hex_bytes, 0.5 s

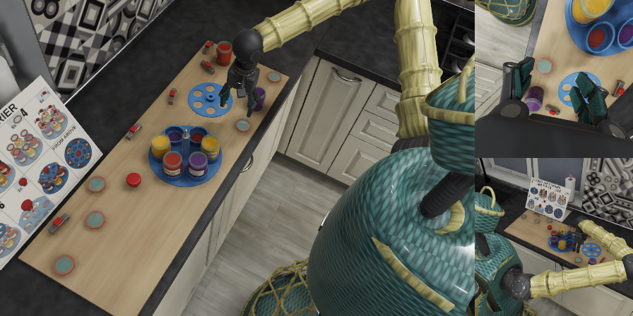R 112 984 846, -1 100 -1, -93 0 37, 76. Base. Camera 2036, 9 83 55, 99 -11 0

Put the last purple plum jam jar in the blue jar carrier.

2B96F28CE80380BBE252A800800800
